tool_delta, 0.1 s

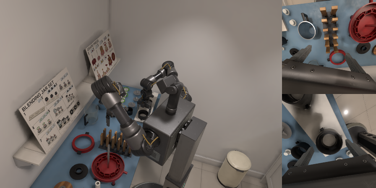R 157 1284 1459, 0 100 0, 84 0 -54, 104. L -76 1094 1129, 0 100 0, -56 0 -83, 110. Base. Camera 1364, 6 60 80, 99 -10 0

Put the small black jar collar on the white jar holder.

R492481470500506494500 L500500500500500500500 B500500500
